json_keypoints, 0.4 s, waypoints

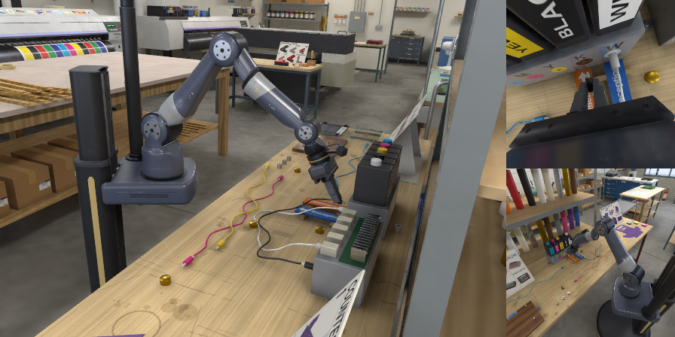R 612 -270 60, 43 -23 -87, -49 -87 -1, 13. Base. Camera 249 -1365 585, 9 93 -37, 100 -8 4
{"arm": {"points": [560.9, -241.5, 164.7, 620.1, -255.1, 59.9, 603.9, -284.0, 59.7]}, "base": [0.0, 0.0, 0.000]}

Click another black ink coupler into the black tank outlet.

{"arm": {"points": [570.7, -246.3, 165.9, 627.3, -266.4, 61.6, 617.3, -283.7, 61.4]}, "base": [0.1, -0.1, 0.000]}
